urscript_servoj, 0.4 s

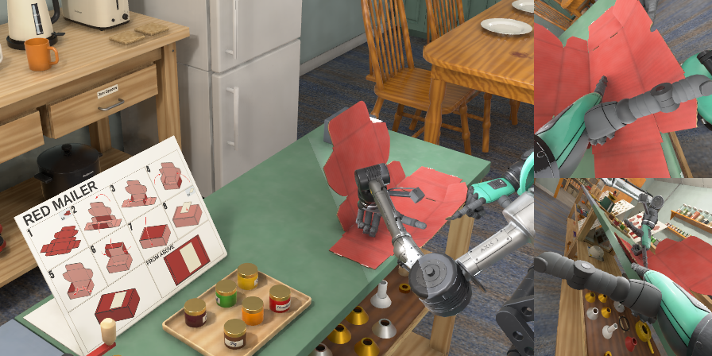R joints 67 80 -109 137 165 12 -113, 308 -99 791, 20 30 -93, 50 79 36, 70, tips 122 2 33, 27 141 100, 6 34 82, -9 30 78, -19 32 73. L joints 43 43 -43 104 67 -81 -32, 459 150 810, -5 22 -97, -27 93 23, 79, tips 122 -1 32, 26 -157 75, 6 -33 83, -8 -30 78, -19 -32 72. Torso joints 233. Base. Camera -159 1433 1805, 51 -70 -50, -80 -60 1
servoj([1.1611, 1.4014, -1.9025, 2.3987, 2.8727, 0.2063, -1.9737]) # right
rq_move(70) # right
set_thumb([0.122, 0.002, 0.033]) # right
set_index([0.027, 0.141, 0.100]) # right
set_middle([0.006, 0.034, 0.082]) # right
set_ring([-0.009, 0.030, 0.078]) # right
set_little([-0.019, 0.032, 0.073]) # right
servoj([0.7484, 0.7503, -0.7431, 1.8221, 1.1664, -1.4079, -0.5635]) # left
rq_move(45) # left
set_thumb([0.122, -0.001, 0.032]) # left
set_index([0.026, -0.157, 0.075]) # left
set_middle([0.006, -0.033, 0.083]) # left
set_ring([-0.008, -0.030, 0.078]) # left
set_little([-0.019, -0.032, 0.072]) # left
set_torso([0.233])
set_base([0.000, 0.000, 0.0000])

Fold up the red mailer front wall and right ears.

servoj([1.2745, 1.3978, -2.0003, 2.3953, 2.8958, 0.1949, -1.9721]) # right
rq_move(67) # right
set_thumb([0.122, 0.001, 0.032]) # right
set_index([0.025, 0.145, 0.095]) # right
set_little([-0.019, 0.034, 0.073]) # right
servoj([0.7783, 0.7183, -0.7962, 1.7832, 1.1145, -1.4599, -0.5457]) # left
rq_move(55) # left
set_thumb([0.122, 0.000, 0.031]) # left
set_index([0.037, -0.149, 0.088]) # left
set_middle([0.005, -0.034, 0.082]) # left
set_ring([-0.009, -0.030, 0.078]) # left
set_little([-0.017, -0.033, 0.072]) # left
set_base([0.000, 0.000, 0.0001])
